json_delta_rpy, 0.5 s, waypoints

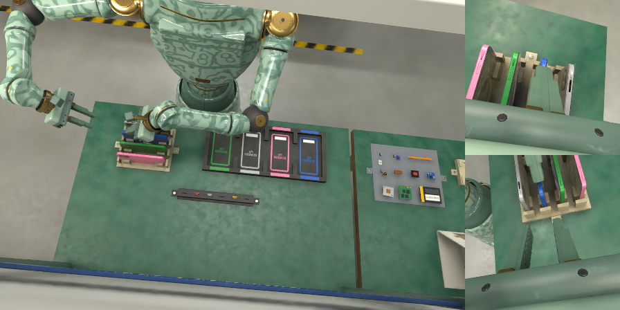R 439 -330 147, -3 71 -71, 100 4 0, 28. L 437 -209 98, 3 -70 -72, -100 -4 0, 0. Base. Camera 862 115 1131, -35 3 -94, -12 99 8

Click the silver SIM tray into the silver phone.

{"right": {"position": {"x": 0.1, "y": 0.2, "z": 0.8}}, "left": {"position": {"x": 28.1, "y": 50.2, "z": 30.7}, "rotation": {"roll": 1.0, "pitch": 0.5, "yaw": 0.0}, "grip": 0.22}, "base": {"forward": 0.0, "left": 0.1, "turn_left": 0.0}}
